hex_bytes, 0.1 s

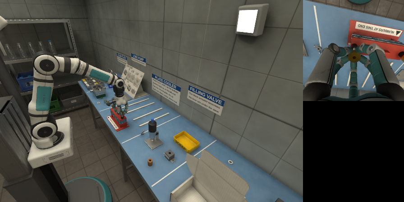R -228 644 917, 0 100 0, 15 0 99, 24, tips 0 -19 146, 20 -7 146, 12 18 146, -11 16 145, -17 -6 145. Base. Camera 786, 0 51 86, 100 0 0

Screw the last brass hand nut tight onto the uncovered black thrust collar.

800800800800800800F0C800800800800800800800800800800800800800800800800800800
